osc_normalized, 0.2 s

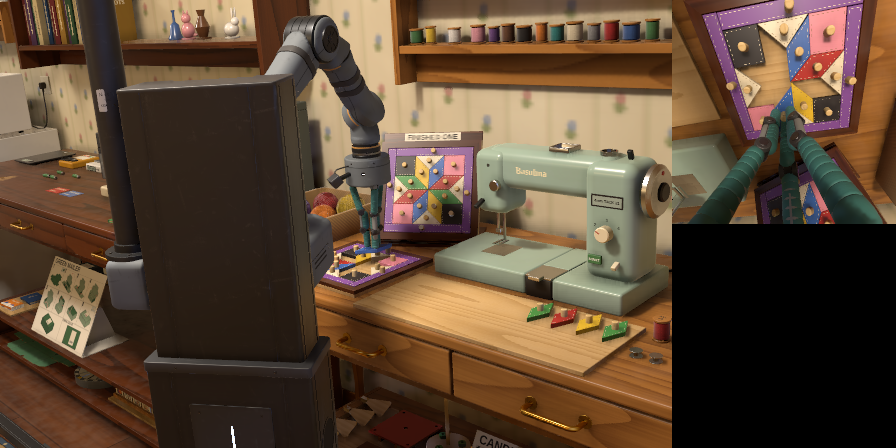R 576 -63 820, 0 0 -100, -1 100 0, 10. Base. Camera -1140 -462 1376, 93 26 -28, 25 -97 -8

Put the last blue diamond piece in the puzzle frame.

[0.001, 0.002, -0.016, 0.000, 0.002, -0.007, 0.99, 0.000, 0.000, 0.000]
